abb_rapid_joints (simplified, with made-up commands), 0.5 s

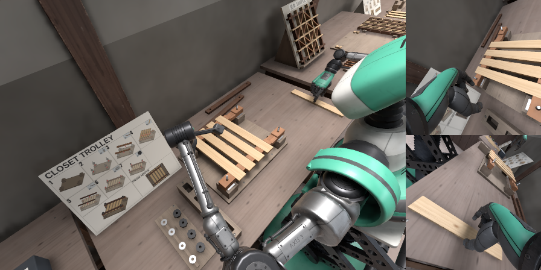R joints 91 103 -86 100 129 -80 -94, 369 -450 43, 0 1 -100, 10 99 1, 35, tips 15 12 124, 15 81 125, 6 44 74, -10 40 66, -21 39 60. L joints 96 86 -59 107 104 -74 -12, 506 347 217, 0 0 -100, -82 57 -1, 30, tips 15 -16 124, 15 -78 125, 6 -44 74, -10 -40 66, -21 -39 60. Torso joints 140. Base. Camera 127 580 758, 54 -41 -73, -69 -72 -10
T_ROB_R: MoveAbsJ [91.0,102.6,-85.8,100.1,129.3,-79.9,-93.7], v10, fine, tool0;
T_ROB_R: g_MoveTo 35.2;
T_ROB_R: Set_thumb [15.4,11.9,124.4];
T_ROB_R: Set_index [15.4,80.8,125.4];
T_ROB_R: Set_middle [6.3,43.5,74.2];
T_ROB_R: Set_ring [-9.5,40.3,66.3];
T_ROB_R: Set_little [-20.9,39.3,59.7];
T_ROB_L: MoveAbsJ [96.1,85.6,-59.1,107.4,103.7,-74.2,-11.8], v10, fine, tool0;
T_ROB_L: g_MoveTo 30.2;
T_ROB_L: Set_thumb [14.9,-15.8,124.2];
T_ROB_L: Set_index [15.2,-78.1,125.2];
T_ROB_L: Set_middle [6.4,-43.9,74.0];
T_ROB_L: Set_ring [-9.9,-40.5,66.4];
T_ROB_L: Set_little [-21.2,-38.9,59.6];
Set_torso [140.3];
Set_base [0.0,0.0,0.0];

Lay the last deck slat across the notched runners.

T_ROB_R: MoveAbsJ [90.6,102.4,-86.1,99.5,129.0,-79.6,-94.5], v20, fine, tool0;
T_ROB_R: g_MoveTo 35.5;
T_ROB_R: Set_thumb [15.3,11.9,124.4];
T_ROB_R: Set_index [15.6,80.5,125.4];
T_ROB_R: Set_middle [6.3,43.6,73.8];
T_ROB_R: Set_little [-20.9,39.4,60.0];
T_ROB_L: g_MoveTo 30.0;
T_ROB_L: Set_thumb [14.8,-16.1,124.2];
T_ROB_L: Set_index [15.3,-78.2,125.2];
T_ROB_L: Set_middle [6.4,-43.9,74.1];
T_ROB_L: Set_ring [-10.0,-40.5,66.4];
T_ROB_L: Set_little [-20.9,-38.9,59.6];
Set_base [0.1,0.0,0.0];
